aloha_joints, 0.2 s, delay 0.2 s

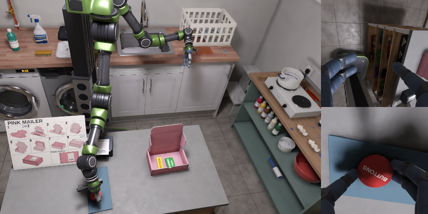R joints 95 20 55 32 -46 127, 75 -766 31, 0 0 -100, -51 86 0, 53, tips 0 -35 145, 12 35 147, -12 35 147. L joints 17 25 75 68 -103 98, 613 211 250, 2 -44 -90, 14 -89 44, 60, tips 0 40 146, 12 -38 147, -12 -38 147. Torso joints 826. Base. Camera 306 -1389 1354, 6 71 -70, 100 0 9
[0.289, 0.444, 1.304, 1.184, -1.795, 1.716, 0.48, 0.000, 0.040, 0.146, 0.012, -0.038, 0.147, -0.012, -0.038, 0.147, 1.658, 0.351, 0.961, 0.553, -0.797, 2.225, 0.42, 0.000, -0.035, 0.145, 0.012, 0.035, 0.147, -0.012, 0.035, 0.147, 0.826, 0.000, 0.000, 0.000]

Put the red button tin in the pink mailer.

[0.289, 0.444, 1.305, 1.184, -1.795, 1.717, 0.48, 0.000, 0.040, 0.146, 0.012, -0.037, 0.147, -0.012, -0.038, 0.147, 1.657, 0.316, 1.104, 0.503, -0.889, 2.300, 0.30, 0.000, -0.026, 0.144, 0.012, 0.027, 0.146, -0.012, 0.027, 0.146, 0.826, 0.000, 0.000, 0.000]
